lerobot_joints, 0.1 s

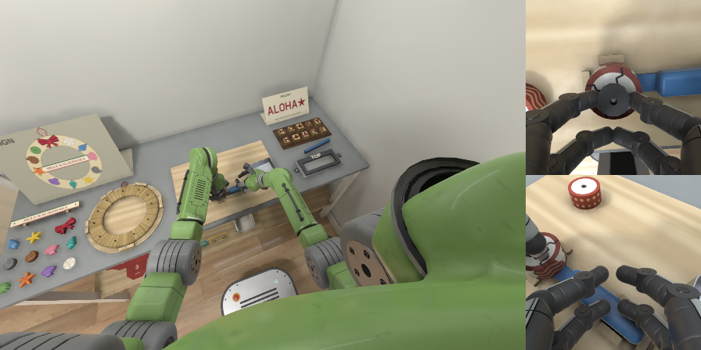R joints 0 -32 64 50 54 -58 48, 545 -79 62, 55 47 -69, 65 -76 0, 6, tips 18 -11 147, 18 11 146, -18 11 146, -18 -11 147. L joints -21 0 51 41 143 113 -109, 512 36 63, 0 0 -100, -5 -100 0, 23, tips 18 19 146, 18 -20 146, -18 -6 141, -18 6 141. Torso joints 796. Base. Camera 96 -23 828, 50 -17 -85, -33 -94 0
{"right_j1.pos": 0.0, "right_j2.pos": -32.2, "right_j3.pos": 63.8, "right_j4.pos": 50.0, "right_j5.pos": 53.9, "right_j6.pos": -58.1, "right_j7.pos": 47.7, "right_grip.pos": 5, "right_thumb_x.pos": 18.4, "right_thumb_y.pos": -11.4, "right_thumb_z.pos": 146.6, "right_index_x.pos": 18.4, "right_index_y.pos": 10.7, "right_index_z.pos": 146.2, "right_middle_x.pos": -18.4, "right_middle_y.pos": 11.3, "right_middle_z.pos": 146.5, "right_ring_x.pos": -18.4, "right_ring_y.pos": -10.8, "right_ring_z.pos": 146.5, "left_j1.pos": -20.6, "left_j2.pos": 0.5, "left_j3.pos": 51.0, "left_j4.pos": 41.1, "left_j5.pos": 142.6, "left_j6.pos": 113.3, "left_j7.pos": -109.5, "left_grip.pos": 18, "left_thumb_x.pos": 18.0, "left_thumb_y.pos": 19.4, "left_thumb_z.pos": 146.1, "left_index_x.pos": 18.4, "left_index_y.pos": -19.7, "left_index_z.pos": 146.3, "left_middle_x.pos": -18.4, "left_middle_y.pos": -5.7, "left_middle_z.pos": 141.3, "left_ring_x.pos": -18.4, "left_ring_y.pos": 5.6, "left_ring_z.pos": 141.3, "t1.pos": 795.7, "forward.pos": 0.0, "left.pos": 0.0, "turn_left.pos": 0.0}

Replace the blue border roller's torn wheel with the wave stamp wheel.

{"right_j1.pos": -0.1, "right_j2.pos": -31.9, "right_j3.pos": 63.3, "right_j4.pos": 49.7, "right_j5.pos": 53.9, "right_j6.pos": -57.7, "right_j7.pos": 47.4, "right_grip.pos": 5, "right_thumb_x.pos": 18.4, "right_thumb_y.pos": -11.2, "right_thumb_z.pos": 146.6, "right_index_x.pos": 18.4, "right_index_y.pos": 11.0, "right_index_z.pos": 146.3, "right_middle_x.pos": -18.4, "right_middle_y.pos": 12.8, "right_middle_z.pos": 147.3, "right_ring_x.pos": -18.4, "right_ring_y.pos": -12.2, "right_ring_z.pos": 147.6, "left_j1.pos": -21.6, "left_j2.pos": 2.5, "left_j3.pos": 46.8, "left_j4.pos": 44.4, "left_j5.pos": 142.0, "left_j6.pos": 114.4, "left_j7.pos": -79.6, "left_grip.pos": 7, "left_thumb_x.pos": 18.1, "left_thumb_y.pos": 1.7, "left_thumb_z.pos": 139.2, "left_index_x.pos": 18.4, "left_index_y.pos": 5.2, "left_index_z.pos": 136.3, "left_middle_x.pos": -18.4, "left_middle_y.pos": 4.2, "left_middle_z.pos": 137.3, "left_ring_x.pos": -18.4, "left_ring_y.pos": -4.4, "left_ring_z.pos": 137.3, "t1.pos": 795.5, "forward.pos": 0.0, "left.pos": 0.0, "turn_left.pos": 0.0}
